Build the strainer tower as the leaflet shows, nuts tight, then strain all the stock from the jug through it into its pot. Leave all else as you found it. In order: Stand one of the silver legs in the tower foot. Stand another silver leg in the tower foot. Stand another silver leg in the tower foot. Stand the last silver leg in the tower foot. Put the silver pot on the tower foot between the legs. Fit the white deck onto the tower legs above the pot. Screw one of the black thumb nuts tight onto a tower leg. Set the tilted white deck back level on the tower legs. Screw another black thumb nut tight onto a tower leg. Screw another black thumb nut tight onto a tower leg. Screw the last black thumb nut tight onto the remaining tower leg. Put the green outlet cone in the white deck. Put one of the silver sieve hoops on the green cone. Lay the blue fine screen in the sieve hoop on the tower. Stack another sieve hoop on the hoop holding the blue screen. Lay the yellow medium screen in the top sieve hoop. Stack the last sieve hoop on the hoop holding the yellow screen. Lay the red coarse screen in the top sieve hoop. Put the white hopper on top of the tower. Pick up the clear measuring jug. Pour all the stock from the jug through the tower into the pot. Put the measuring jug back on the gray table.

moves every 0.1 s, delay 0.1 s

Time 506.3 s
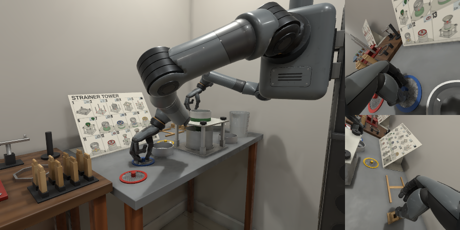C509 R530538570500600500401500489024t517527624i525567625m506566624r487540567e627510528 L469573447500600500596500528015t517471624i525440625m506439624r487460566e492494368

Lt500495500i499505500m500505500
Lt500499500m500505500
Lt500498499i500502499m500501500
Lt501492498i500504499m500502499r500500499
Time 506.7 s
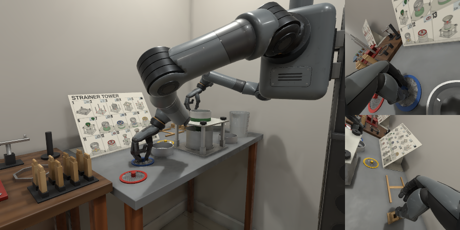C509 R530538570500600500401500489024t517527624i525567625m506566624r487540567e627510528 L469573447500600500596500528010t517469624i524443625m506443625r487460566e492494368

Lt501485496i500506498m500504498r500500497
Lt502482495i499508497m500506497
Lr500500497
Li499509497m500508497r500500497
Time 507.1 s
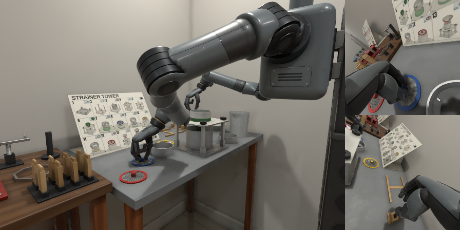C509 R530538570500600500401500489024t517527624i525567625m506566624r487540567e627510528 L469573447500600500596500528007t517466624i524444625m506442625r487460564e492494368

L500498500r500500497
L500490500r500500497
L500480500
L501469501500502500500m500508496r500499497
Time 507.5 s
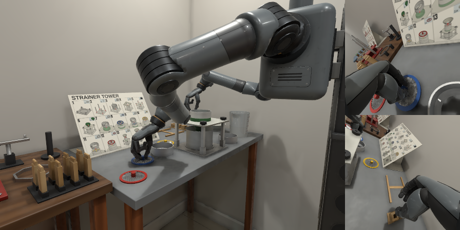C509 R530538570500600500401500489024t517527624i525567625m506566624r487540567e627510528 L469570447500600500596500528007t517466624i524444625m506443625r487460560e492494367

L501462501500504500500
L502454503500505500500e495477493
L504451506499506499500r500499499e494474496
L507450512499507499500
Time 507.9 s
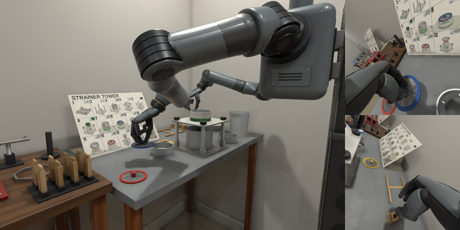C509 R530538570500600500401500489024t517527624i525567625m506566624r487540567e627509528 L470552448500600500598500522006t517466624i524445625m506442625r487459558e490486364

L510452517500507500500
L516456523500508500500t501484495r500499499
L522462528500508500500
L529471532500507500500e495496531
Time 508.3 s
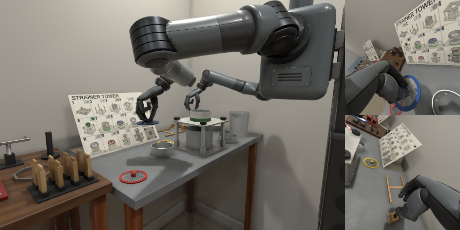C509 R530538570500600500401500489024t517527624i525567625m506566624r487540567e627510528 L475532456500600500599500510006t517466624i524445625m506442625r486458557e488479367

L534479533500507500500e496495535
L539486532499507500500e496487536
L542491529500507500500e498477539
L545494525500507500500e500470536
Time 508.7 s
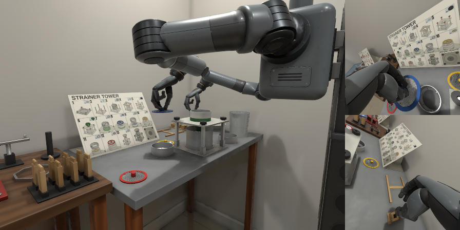C509 R530538570500600500401500489024t517527624i525567625m506566624r487540567e627510528 L491523470500600500600500500006t517466624i524445625m506442625r486457556e486475381

Re499500500 L548495521500507500500e503468537
L549495516500507500500e506466535
L549494512500507500500e509466533
L547493507500507499500e512470530
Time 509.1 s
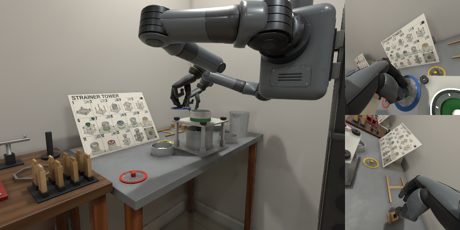C509 R530538570500600500401500489024t517527624i525567625m506566624r487540567e627510527 L513521479499600500599501488006t517466624i524445625m506442625r486457556e488462398

L543493504500506499500e512477526
L533493500500505500500e509486518
L522494499500504500500e507488511
L511496499e504491505
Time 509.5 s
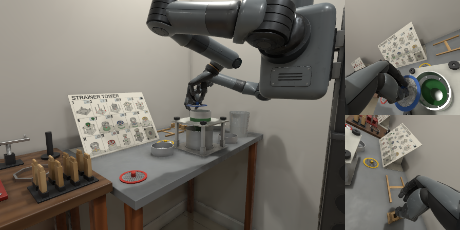C509 R531538570500600500401500489024t517527624i525567625m506566624r487540567e627510527 L530519480499600500598501480006t517466624i524445625m506442625r486457556e493451409

Le501496501
hold
Lt500485495m500509495
hold
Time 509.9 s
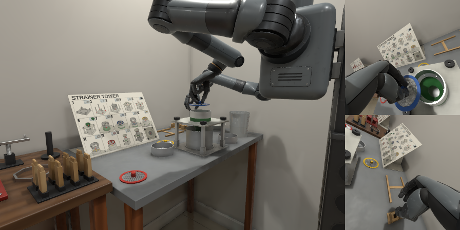C509 R530538570500600500401500489024t517527624i525567625m506566624r487540567e627510527 L532518479500600500598500479006t517466624i524445625m506442625r486457556e494449411

L500500500
hold
hold
L503502510501500502500
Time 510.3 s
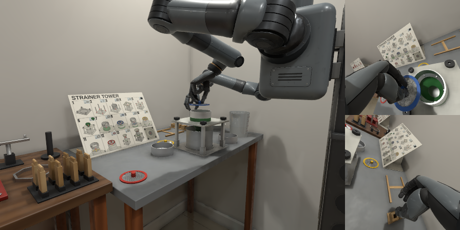C509 R530538570500600500401500489024t517527624i525567625m506566624r487540567e627510527 L532518479500600500598500479006t517466624i524446625m506442625r486457556e494449411

L506503520502500505500
L507503524502500506500e517493527
L507504524503500506500e520486526
L506509520503500507500e519494525
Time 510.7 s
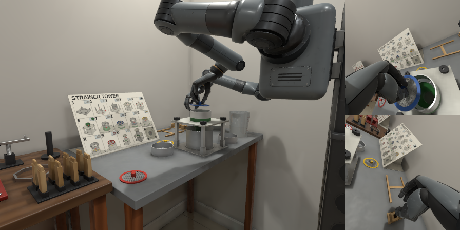C509 R530538570500600500401500489024t517527624i525567625m506566624r487540567e627510527 L534520488493600502598507479006t517466624i524446625m506442625r486457556e498448418

L505515515503501507500e515505522
L502515508502501505500e509507514
L501512502
L502506499
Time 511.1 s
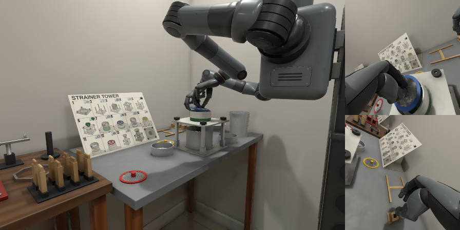C509 R530538570500600500401500489024t517527624i525567625m506566624r487540567e627510527 L536526493484599505596516479006t517466624i524446625m506442625r486457556e505448428

L504502499500500499500
L503502499500500496500
L499504500499500493500
L496505500498500490500
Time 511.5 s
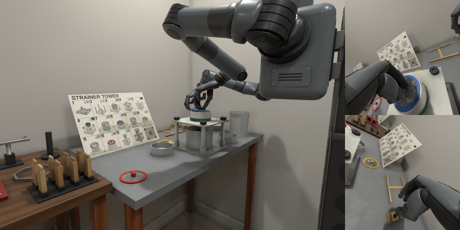C509 R531538570500600500401500489024t517527624i525567625m506566624r487540567e627510527 L537527493488599505597512479006t517466624i524446625m506442625r486457556e504450428

L496505500498499489500
L497507500499500493500
L499509500
L500511500
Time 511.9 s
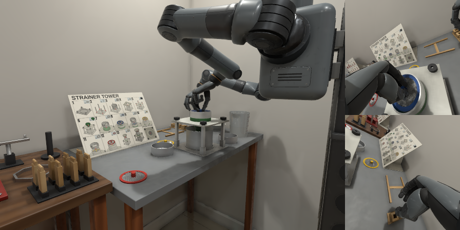C509 R530538570500600500401500489024t517527624i525567625m506566624r487540567e627510527 L536530493500600502598500479006t517466624i524446625m506442624r486457556e501452424

L500510500
L500506500
hold
hold
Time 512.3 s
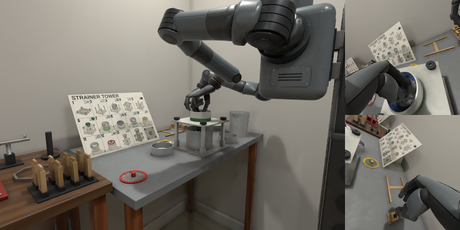C509 R530538570500600500401500489024t517527624i525567625m506566624r487540567e627510527 L536533493500600502598500479006t517466624i524446625m506442624r486457556e501454424

hold
hold
L499501500
L499502499
Li500506498m500510495
L500502500
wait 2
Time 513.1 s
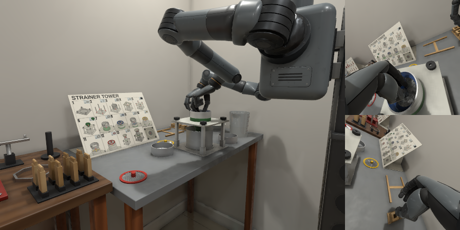C509 R530538570500600500401500489024t517527624i525567625m506566624r487540567e627510527 L536534493500600503598501479006t517466624i524446625m506442624r486457556e501455424

L500500500
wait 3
Lt501487496i500505498m500508496
Lt500494498i500502499m500504498
Lt500501500i500499500m500499500
Lt500501500i500499500
Lt500502500i500498500m500498500
Lt500502500i500498500m500498500
Lt500504500i501495500m500496500
Lt500509500i501487500m500492500r500501505
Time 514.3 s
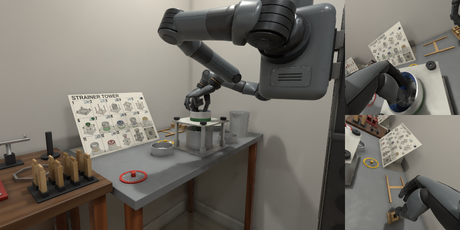C509 R530538570500600500401500489024t517527624i525567625m506566624r487540567e627510527 L536534493500600502598500479012t517469624i524443625m506439625r486457556e501455424

Lt500509500i501490500m500494500r500503506
Lt500508500r500502507
Lr500501505
L500492500r500500504
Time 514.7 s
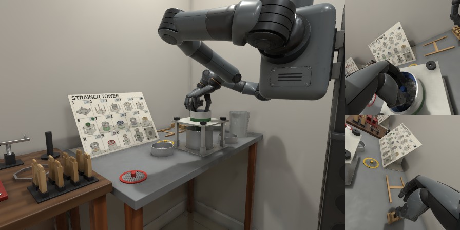C509 R530538570500600500401500489024t517527624i525567625m506566624r487540567e627510527 L536534493500600502598500479028t517477624i525433625m506433625r487460562e501455424

L500481499
L500475499t500496500
L500474500t500495500r500500501
L492481498
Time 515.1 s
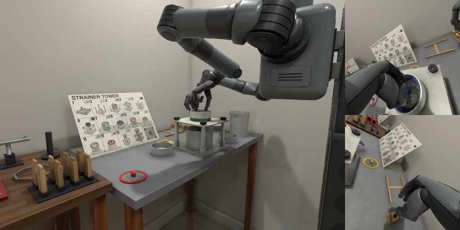C509 R530538570500600500401500489024t517527624i525567625m506566624r487540567e627510527 L536527493500600503598500479030t516479624i525432625m506433625r487460566e500452423

L483492495499500500500
L472502491
L462508487500499499500e485499472
L456514484500498499500e485500469
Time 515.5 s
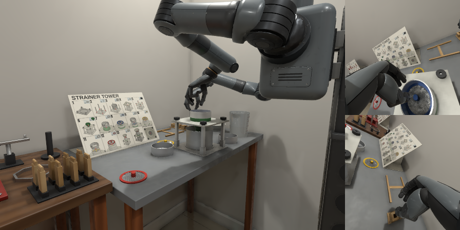C509 R531538570500600500401500489024t517527624i525567625m506566624r487540567e627510527 L529522491500600502598501479026t517474624i525432625m506433625r487460567e497449417

L455519483500497500500
L456523482500492500500
L458525482499487500500
L459527482499484501500
